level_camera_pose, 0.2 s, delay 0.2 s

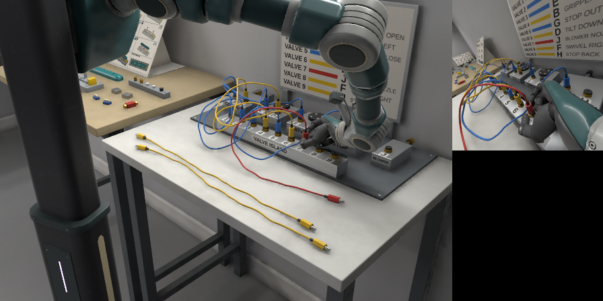R 184 539 1083, -76 58 29, 32 -7 95, 13, tips 17 27 107, 17 68 108, 6 43 74, -10 41 66, -22 40 57. Base. Camera 600, -1 46 89, 100 2 0
R546635521424558529532493595013t500500500i500500500m500500500r500500500l500500500 B500500500

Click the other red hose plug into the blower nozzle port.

R549627519428563529532493595016t500498500i500501500l501500502
